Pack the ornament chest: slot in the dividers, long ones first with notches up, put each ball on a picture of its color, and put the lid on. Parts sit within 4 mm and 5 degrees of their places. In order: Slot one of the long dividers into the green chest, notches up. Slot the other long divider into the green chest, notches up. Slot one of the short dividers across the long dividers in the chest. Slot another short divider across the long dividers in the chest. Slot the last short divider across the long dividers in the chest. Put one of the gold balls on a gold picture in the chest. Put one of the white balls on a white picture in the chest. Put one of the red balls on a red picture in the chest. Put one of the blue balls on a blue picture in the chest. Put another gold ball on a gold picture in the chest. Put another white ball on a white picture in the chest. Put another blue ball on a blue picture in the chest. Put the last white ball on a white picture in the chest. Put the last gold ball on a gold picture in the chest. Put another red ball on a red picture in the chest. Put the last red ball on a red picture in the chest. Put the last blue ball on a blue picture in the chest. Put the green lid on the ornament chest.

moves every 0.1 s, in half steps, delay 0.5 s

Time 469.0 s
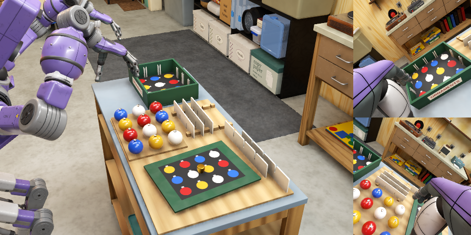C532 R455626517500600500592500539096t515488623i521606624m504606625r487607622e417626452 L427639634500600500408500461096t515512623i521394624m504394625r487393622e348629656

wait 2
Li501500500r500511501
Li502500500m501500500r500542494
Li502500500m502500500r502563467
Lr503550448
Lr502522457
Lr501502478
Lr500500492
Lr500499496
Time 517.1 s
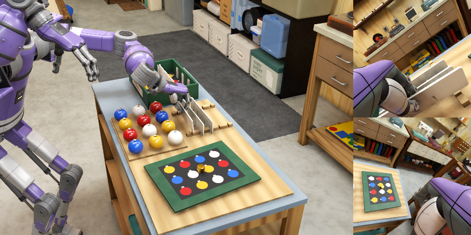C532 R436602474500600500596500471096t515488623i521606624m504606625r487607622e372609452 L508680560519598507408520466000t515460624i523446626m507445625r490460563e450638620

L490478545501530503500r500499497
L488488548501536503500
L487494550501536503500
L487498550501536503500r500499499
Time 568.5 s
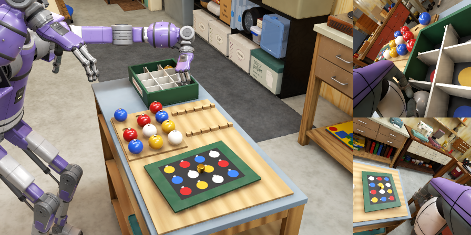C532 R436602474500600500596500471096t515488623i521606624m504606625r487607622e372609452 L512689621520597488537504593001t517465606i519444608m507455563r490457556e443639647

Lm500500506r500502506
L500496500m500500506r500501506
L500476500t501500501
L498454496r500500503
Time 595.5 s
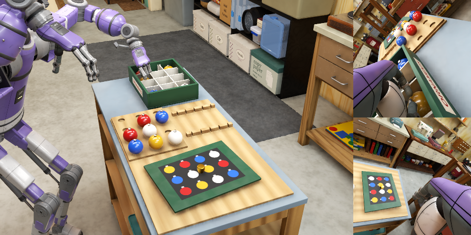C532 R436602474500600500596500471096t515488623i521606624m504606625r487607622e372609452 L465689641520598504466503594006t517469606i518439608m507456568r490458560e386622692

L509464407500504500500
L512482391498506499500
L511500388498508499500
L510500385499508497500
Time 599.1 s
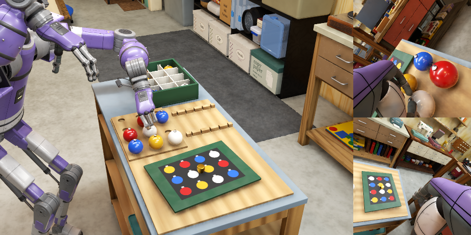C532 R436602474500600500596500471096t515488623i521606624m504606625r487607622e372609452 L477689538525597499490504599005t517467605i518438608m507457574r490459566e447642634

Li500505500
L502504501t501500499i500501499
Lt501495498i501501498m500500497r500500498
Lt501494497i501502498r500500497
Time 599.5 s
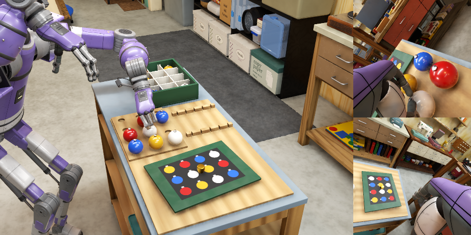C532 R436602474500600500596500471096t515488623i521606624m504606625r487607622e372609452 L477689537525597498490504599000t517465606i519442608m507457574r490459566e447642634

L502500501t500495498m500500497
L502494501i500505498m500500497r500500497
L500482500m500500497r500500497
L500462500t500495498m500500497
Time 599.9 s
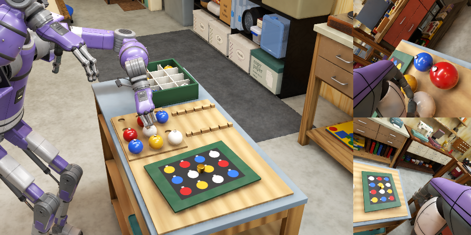C532 R436602474500600500596500471096t515488623i521606624m504606625r487607622e372609452 L477689537525597498490504599001t518466605i519444607m507457573r490459565e447642634

L501442503m500500497r500499497
L500424516
L498416534m500500497r500499497
L495438567e485466556
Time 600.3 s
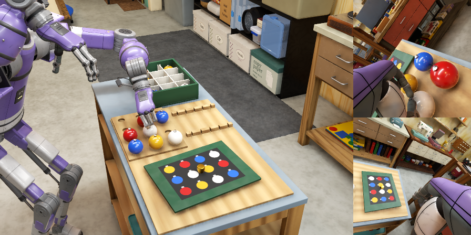C532 R437602474500600500596500471096t515488623i521606624m504606625r487607622e372609452 L477686538525597499490504599000t518465606i519443608m507456569r490459561e447641634

L494468596e470476587
L493490614501500503500m500499498r500499499
L493498617
L494500615
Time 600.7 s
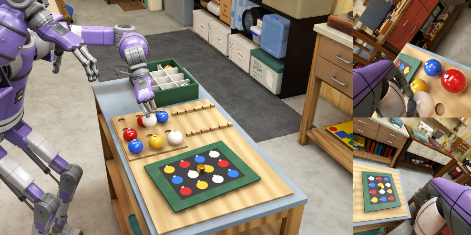C532 R436602474500600500596500471096t515488623i521606624m504606625r487607622e372609452 L477673541525597499490504599000t517465606i519443608m507456566r490458558e447635637

L494502615
L493502614
L494500615501500503500
L493500617
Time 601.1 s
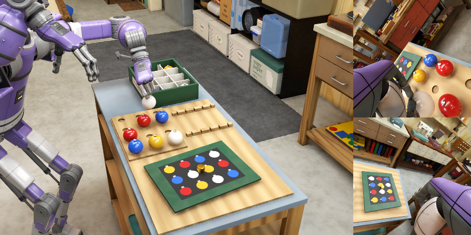C532 R436602475500600500596500471096t515488623i521606624m504606625r487607622e372609452 L476668563525597499490504599001t517465606i519443608m507456563r490457556e439632657

L493502614
L494500613
L496502609
L496506597
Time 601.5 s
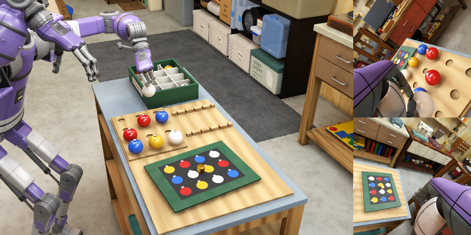C532 R436602474500600500596500471096t515488623i521606624m504606625r487607622e372609452 L474668587524597498490504599001t517465606i519443608m507455563r490457556e424631674

L495510583
L496518558
L499522532
L501516514
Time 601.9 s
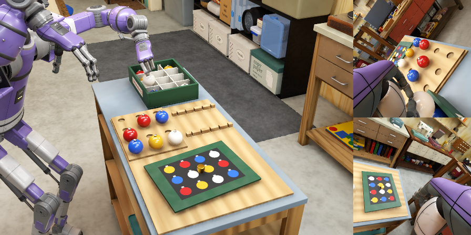C532 R436602474500600500596500471096t515488623i521606624m504606625r487607622e372609452 L473669611524597498490504599001t517465606i519443608m507455563r490457556e408628685

L500506504502500501500
hold
hold
hold
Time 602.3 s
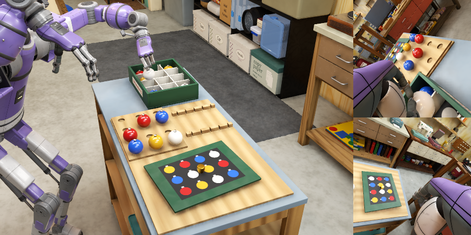C532 R436602474500600500596500471096t515488623i521606624m504606625r487607622e372609452 L472672624524597498490504599001t517465606i519443608m507455563r490457556e400626689

hold
L501498498
hold
L501500498
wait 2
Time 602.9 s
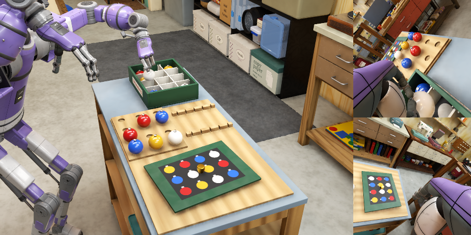C532 R436602474500600500596500471096t515488623i521606624m504606625r487607622e372609452 L472673624523597499490503599001t517465606i519443608m507455563r490457556e400626689

hold
L497526501497500501500
L496552500496500502500
L497562501
L498558499
L500546500
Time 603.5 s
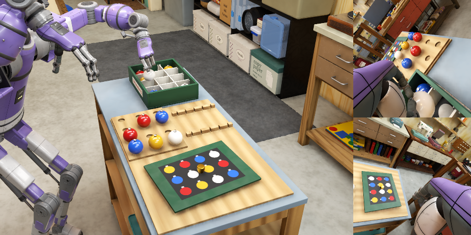C532 R436602474500600500596500471096t515488623i521606624m504606625r487607622e372609452 L472673624523597499490503599001t517465606i519443608m507455563r490457556e400626688

L500534500
L499524502
L499516502
L500506500
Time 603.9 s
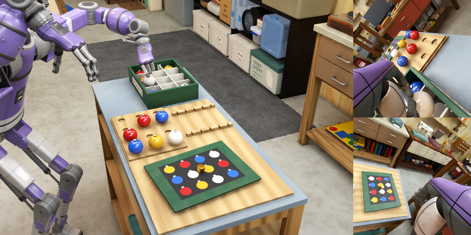C532 R437602474500600500596500471096t515488623i521606624m504606625r487607622e372609452 L472684624522598497490505599001t517465606i519443608m507455563r490457556e400627688

hold
hold
L500500500t500498499i501503499
L500498500500502500500t501500500i500501500
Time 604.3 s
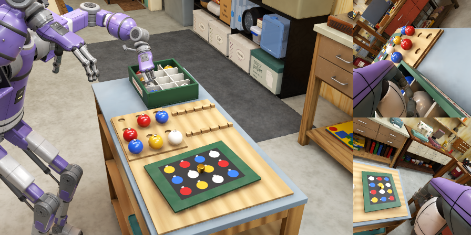C532 R436602474500600500596500471096t515488623i521606624m504606625r487607622e372609452 L472690624522598498490505599001t517465606i519443608m507455563r490457556e401628688

L500498500500504500500t500501500i500499500
L500498500501504498500t500502500i500498500
Lt500503500i500497500
L500498500500502500500t500501500i499496500m500501505r500502504
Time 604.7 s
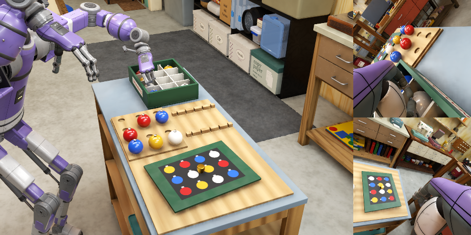C532 R436602474500600500596500471096t515488623i521606624m504606625r487607622e372609452 L472690624522597498490505599001t517465606i519443608m507455563r490457556e401628688

Lm500502507r500502506
Lt500500501m500502507r500502507
L500496500m499500506r500501505
L500476500m499499504r500500504
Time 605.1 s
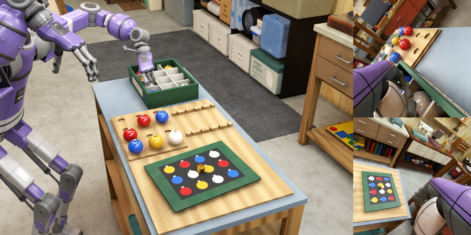C532 R436602474500600500596500471096t515488623i521606624m504606625r487607622e372609452 L471689624523597498492504600004t518467606i519442608m507455563r490457556e401628688

L502454497m500500502
L507442472502498501500m500499502
L513440443500496500500
L519458413500492500500e554512476
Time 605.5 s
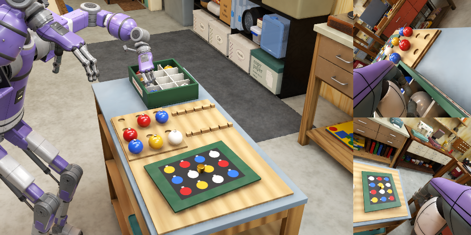C532 R436602474500600500596500471096t515488623i521606624m504606625r487607622e372609452 L471689624522597497493505600004t518468606i518439608m507458571r490460564e401628688

L523484399501486498500e566512467
L525496392501484498500
L524498389499486497500
L523500390498486499500
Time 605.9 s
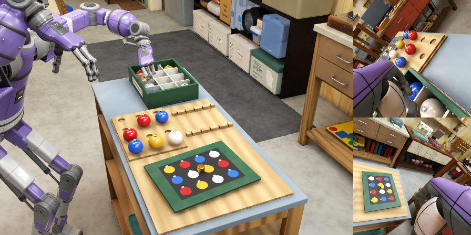C532 R436602475500600500596500471096t515488623i521606624m504606625r487607622e372609452 L473678618522597498491504600005t518468607i518438608m506457574r490460566e404628687

L523500390499484497500
L524500393501484498500
L523500395499484497500
L519504409499486497500e554504429
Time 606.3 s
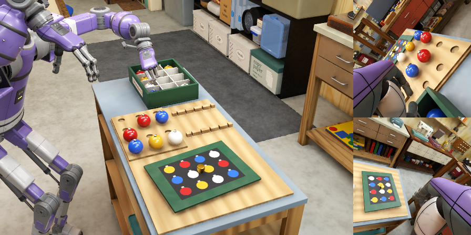C532 R436602474500600500596500471096t515488623i521606624m504606625r487607622e372609452 L478676593523597501481504598005t518468607i518438608m506456574r490459566e419631678

L515508428499488497500
L513516447500490500500
L507520469
L502516485
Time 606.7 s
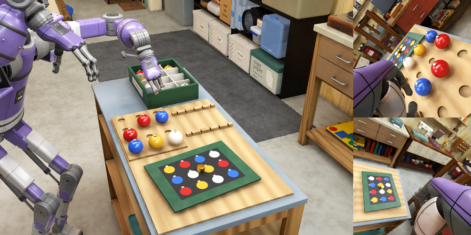C532 R436602474500600500596500471096t515488623i521606624m504606625r487607622e372609452 L483676574524597504471504596005t518468607i518438608m506456574r490459566e435634662

hold
L500500500
hold
hold
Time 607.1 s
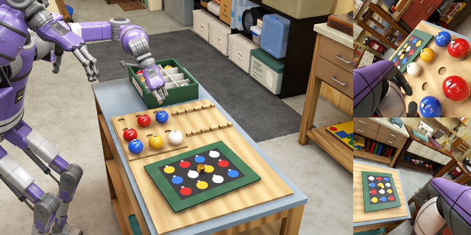C532 R436602474500600500596500471096t515488623i521606624m504606625r487607622e372609452 L485679562524597506464503593005t518468607i518438608m506456574r490459566e441636652

hold
L505514503
L510528503
L510536503501500498500
L508536502
L508530502
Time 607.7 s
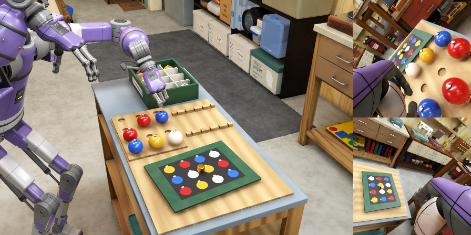C532 R436602474500600500596500471096t515488623i521606624m504606625r487607622e372609452 L486679561524597505464504593005t518468607i518438608m506456574r490459566e441636651

L506524501
L502514501
hold
hold
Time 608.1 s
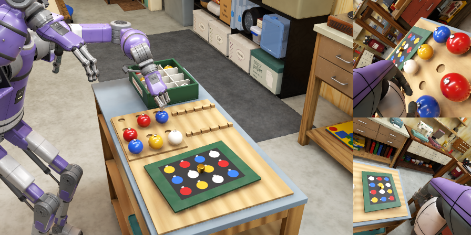C532 R437602474500600500596500471096t515488623i521606624m504606625r487607622e372609452 L487686562525597506464504593005t518468607i518438608m506456574r490459566e441639651

hold
Lt500496500i501505500
hold
Li500505500
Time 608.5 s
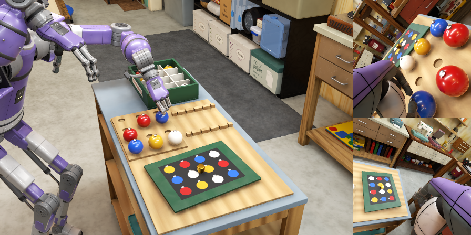C532 R436602474500600500596500471096t515488623i521606624m504606625r487607622e372609452 L488689562525597505465504593005t517468606i518438608m506456574r490459566e441640651

Lt500502500i500505500
L502504501i500501500
Lt501499499i501501499m500500499r500500499
Lt501496498i501501498m500500497r500500497
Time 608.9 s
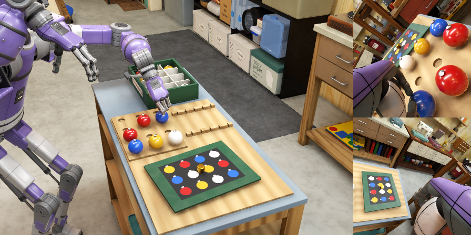C532 R436602474500600500596500471096t515488623i521606624m504606625r487607622e372609452 L488689562525597505465504593001t517465606i519442608m506456574r490459566e441640651

Li500502499
L500498500t500497499i500503499m500500497r500500497
L500490500t500497499i500504499m500500497r500500497
L500474500t500496498i501505498m500500497
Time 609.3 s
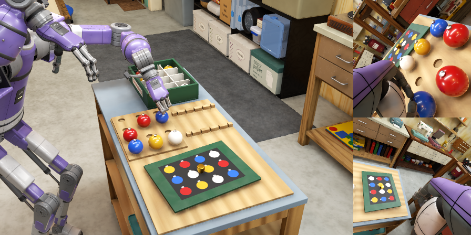C532 R436602474500600500596500471096t515488623i521606624m504606625r487607622e372609452 L488689562525597505465504593001t518466606i519444607m506456574r490459565e441640651

L500454500498498499500t500495498i501505498m500500497r500500497
L500434504498494499500
L498418515500488500500t500494498m500500497r500499497e500462507
L494424541500482500500e488460528
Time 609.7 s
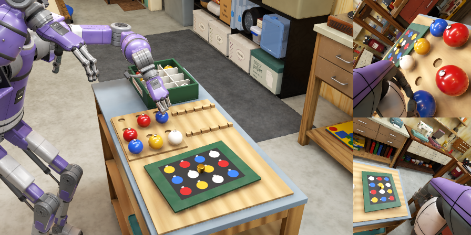C532 R436602474500600500596500471096t515488623i521606624m504606625r487607622e372609452 L488688562525597506464504593000t518465606i519444607m506456570r490459562e441640651

L491448574500476500500m500500497r500499498e470468554
L487476600499470502500
L487492608499470502500
L488498607499470502500m500499499r500499499
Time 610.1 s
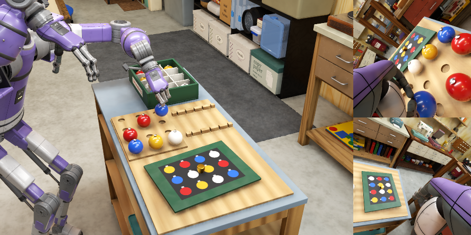C532 R436602474500600500596500471096t515488623i521606624m504606625r487607622e372609452 L488676563525597506460504592000t517465606i519444608m506456567r490459558e441635652

L488502607502470501500
L486502606502470501500
L487500608502472501500
L487500608499472502500
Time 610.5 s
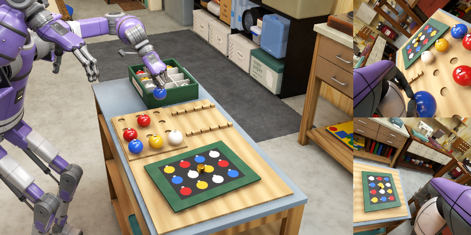C532 R436602475500600500596500471096t515488623i521606624m504606625r487607622e372609452 L486668582523597510443505582000t517465606i519444608m506456564r490458557e432631666

L487500608499470502500
L487500608500470500500
L488500607502470501500
L487500611502470501500
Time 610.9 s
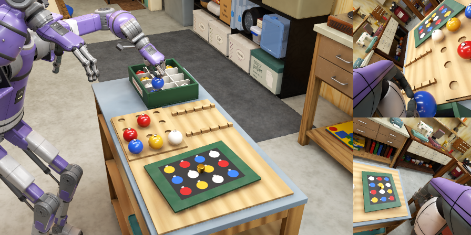C532 R436602474500600500596500471096t515488623i521606624m504606625r487607622e372609452 L483668605520597515427505568000t517465606i519444608m506455563r490457556e418629679

L488500609499470502500
L487500608499470502500e435490519
L487500604500470500500
L489504596500472500500
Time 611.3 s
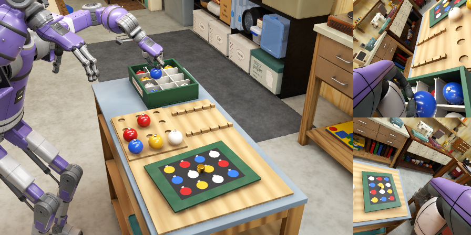C532 R436602474500600500596500471096t515488623i521606624m504606625r487607622e372609452 L480669628516597518414505551000t517465606i519444608m506455563r490457556e402626688

L490510583502474501500
L494514561502478501500
L495520539500488500500
L498520520500494500500
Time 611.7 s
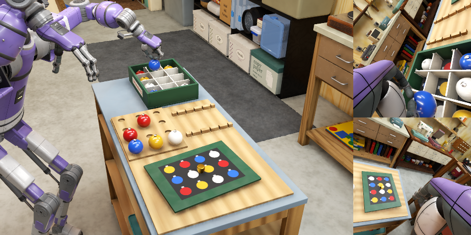C532 R436602474500600500596500471096t515488623i521606624m504606625r487607622e372609452 L477668651511597520405504531000t517465606i519444608m506455563r490457556e388623692

hold
L500502500
hold
hold
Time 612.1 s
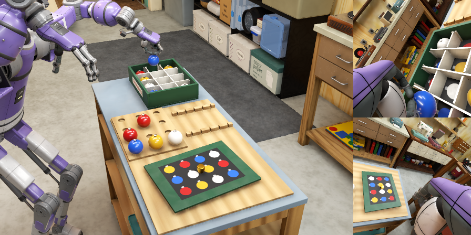C532 R436602474500600500596500471096t515488623i521606624m504606625r487607622e372609452 L475672665507597522401504516000t517465606i519444608m506455563r490457556e381622693

L500524500501502498500
L500548500504502498500
L500560500
L500556500
L500546500e510510499
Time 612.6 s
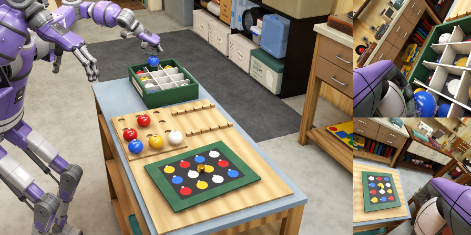C532 R436602474500600500596500471096t515488623i521606624m504606625r487607622e372609452 L475673665508597522401504515000t517465606i519444608m506455563r490457556e381622693

L500534500
L500524500
L500516500
hold
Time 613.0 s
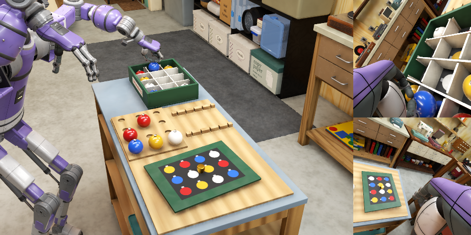C532 R437602474500600500596500471096t515488623i521606624m504606625r487607622e372609452 L476684666508597524401505516000t517465606i519444608m506455563r490457556e382622693

L500502500
hold
hold
L500502500500502500500t500497499i500503499
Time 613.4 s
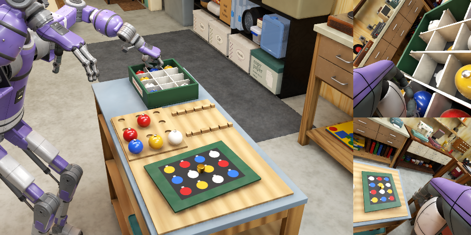C532 R436602474500600500596500471096t515488623i521606624m504606625r487607622e372609452 L476689665509597524401505516000t517465606i519444608m506455563r490457556e384623693

L500500500t499500500i500501500
L499498502499504502500t500501500i500499500
Lt500502500i500498500
L500498500500502500500t501503500i500497500
Li499495500m500501505r500502504
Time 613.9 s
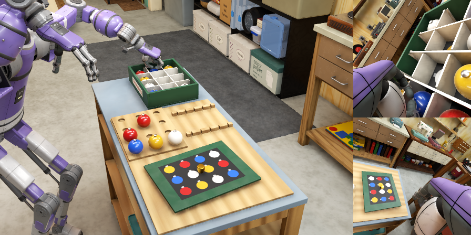C532 R436602474500600500596500471096t515488623i521606624m504606625r487607622e372609452 L476689665509597524402505517000t517465606i519444608m506455563r490457556e384623693

Lm500502507r500503506
Lm500501507r500502507
L502496501m500500506r500500506
L500476500m500500502
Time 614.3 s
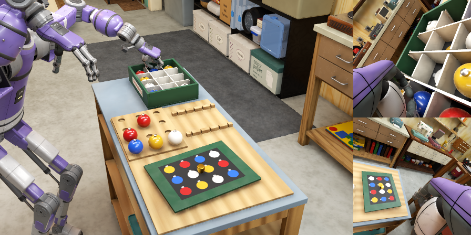C532 R436602474500600500596500471096t515488623i521606624m504606625r487607622e372609452 L475689666509597523402504518003t517467606i519442608m506455563r490457556e383623693

L500456496m500500502
L503444472m500500502r500500501
L510442443500502500500
L515462416500504500500
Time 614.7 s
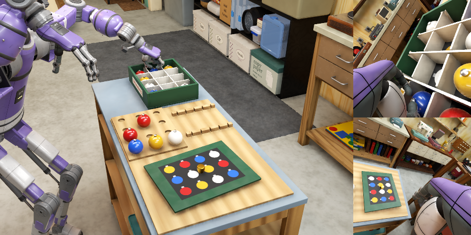C532 R436602474500600500596500471096t515488623i521606624m504606625r487607622e372609452 L476688666509597523402504519006t518468606i518438608m506457572r490460564e383623693

L518484399502504501500
L518498395502504501500
L519500393500506500500
L519500393500506500500
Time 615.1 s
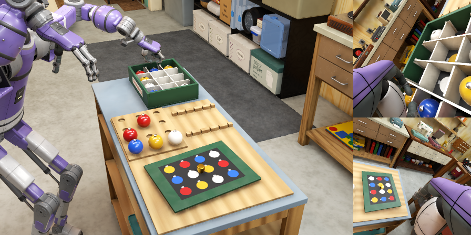C532 R436602474500600500596500471096t515488623i521606624m504606625r487607622e372609452 L476678660509597523402505519006t518468606i518438608m506457574r490460566e385623692

L517500394500506500500
L517500394500506500500e588514450
L518500395
L519498393500504500500
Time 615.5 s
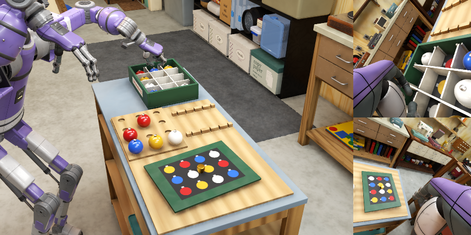C532 R437602474500600500596500471096t515488623i521606624m504606625r487607622e372609452 L480676638510597523403504523006t518468606i518438608m506457574r490460566e401626688

L518500392500506500500
L518500392498506499500
L517500394498506499500
L518500395500506500500e561508413
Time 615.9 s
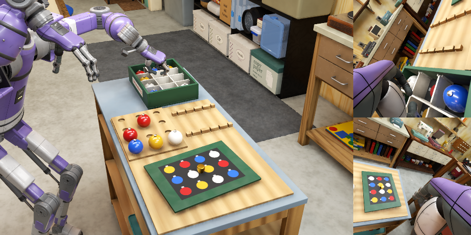C532 R436602474500600500596500471096t515488623i521606624m504606625r487607622e372609452 L485676613510597523404504526006t518468606i518438608m506457574r490460566e420630678

L518500395500506500500e554500413
L519500393500506500500
L518502395500506500500
L517500394498506499500
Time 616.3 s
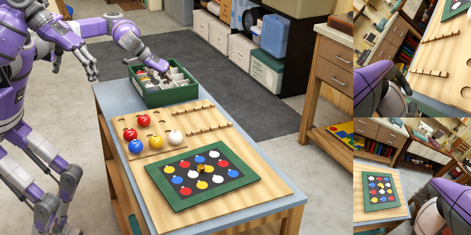C532 R436602474500600500596500471096t515488623i521606624m504606625r487607622e372609452 L488676593511597522405504530006t518468606i518438608m506457574r490460566e435633661

L517500394
L517500396499504497500e519496405
L518500395501506498500e514492399
L518498395500506500500e506494399
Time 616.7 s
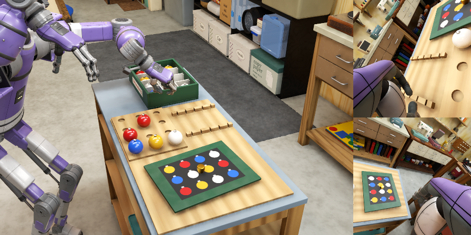C532 R436602474500600500596500471096t515488623i521606624m504606625r487607622e372609452 L492676570511597522406503534006t518468606i518438608m506457574r490460566e446634642

L515500400498506499500e500498402
L515504411498506499500e493500417
L512508428e491500429
L509516450498504499500
